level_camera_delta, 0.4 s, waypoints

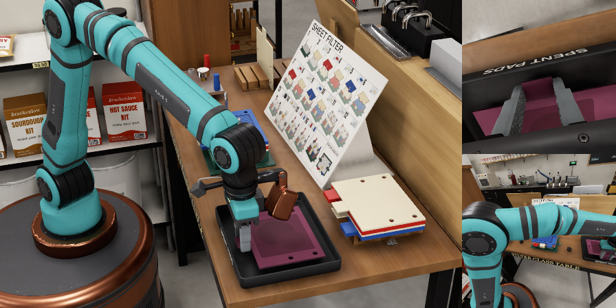R -13 871 1070, 0 100 0, -23 0 97, 35. Camera 897, -2 52 85, 100 4 0

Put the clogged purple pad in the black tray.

R500510500500500500513
